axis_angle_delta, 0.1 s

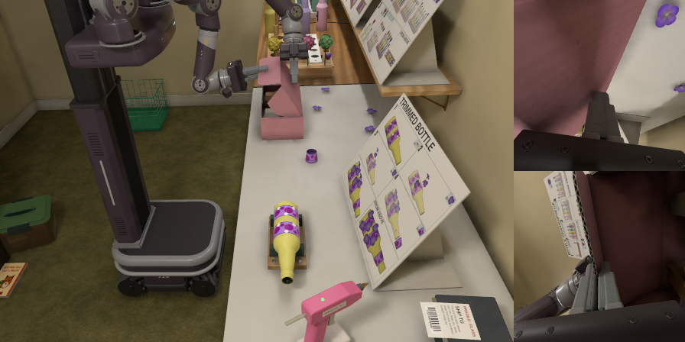R 456 -2 195, 99 3 16, 16 0 -99, 7. L 556 9 152, 2 -53 -84, 100 3 1, 0. Base. Camera 529 -1417 777, -7 82 -57, 100 5 -5

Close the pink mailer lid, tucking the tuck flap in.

right position: 0.2 0.1 -0.7; rotation: 0.02 -1.00 0.06 7.8; gripper: 0.0
left position: -0.2 0.0 -0.2; rotation: 0.12 0.97 0.19 0.5
base: 0.0 0.0 0.0
